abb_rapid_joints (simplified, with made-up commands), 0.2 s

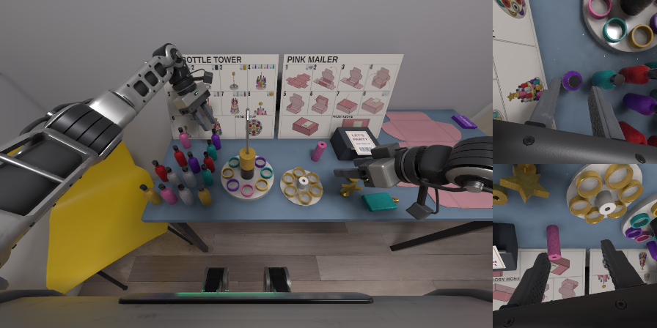R joints 103 95 -121 140 -123 45 -151, 365 -268 144, 55 28 -79, -45 89 0, 61. L joints 70 14 -50 40 -105 98 -93, 575 130 117, -16 -39 -91, -92 39 0, 34. Torso joints 384. Base. Head 0 53. Camera 114 0 489, 61 0 -80, 0 -100 0
T_ROB_R: MoveAbsJ [103.0,94.7,-120.8,140.4,-122.5,44.7,-150.9], v10, fine, tool0;
T_ROB_R: g_MoveTo 60.8;
T_ROB_L: MoveAbsJ [70.3,13.8,-49.6,39.7,-104.5,97.7,-93.4], v10, fine, tool0;
T_ROB_L: g_MoveTo 34.0;
Set_torso [383.7];
Set_base [0.0,0.0,0.0];
Set_head [-0.1,52.7];

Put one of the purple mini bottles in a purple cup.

T_ROB_R: MoveAbsJ [103.0,94.5,-120.8,140.5,-122.6,44.9,-150.5], v10, fine, tool0;
T_ROB_L: MoveAbsJ [70.2,13.7,-49.7,39.6,-104.6,97.5,-93.4], v10, fine, tool0;
